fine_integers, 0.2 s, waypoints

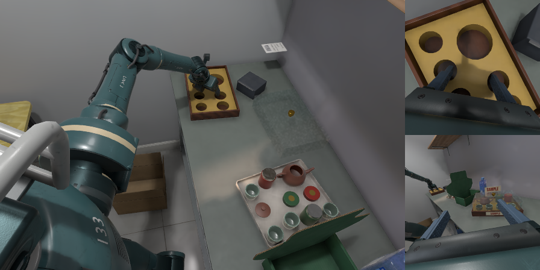R 419 -377 866, 42 90 -7, 91 -42 8, 110. L 256 814 690, 22 42 -88, 89 -46 1, 85. Base. Camera 270 -51 1479, -2 61 -79, 100 7 2
41869,-37653,86623,-15635,-10805,-15305,11000,25577,81361,69030,-24123,-14778,-6112,8466,0,0,0

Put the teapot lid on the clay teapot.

41855,-37668,86624,-15633,-10805,-15308,11000,25657,81089,71645,-24195,-14684,-6135,8466,-4,6,0
